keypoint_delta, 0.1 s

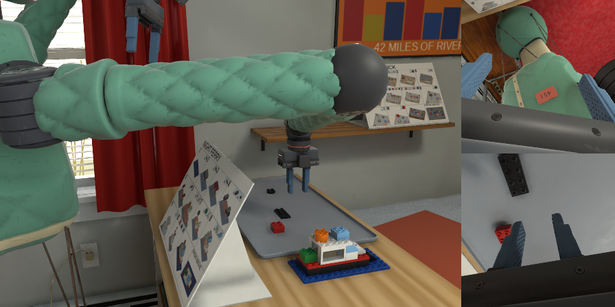R 192 429 1158, 0 100 -1, 97 0 24, 35. L -205 25 994, -9 97 -24, -21 -26 -94, 110. Base. Camera 1336, 0 27 96, 100 2 0

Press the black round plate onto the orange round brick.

R486507557500500503501499502 L500500500 B500500500
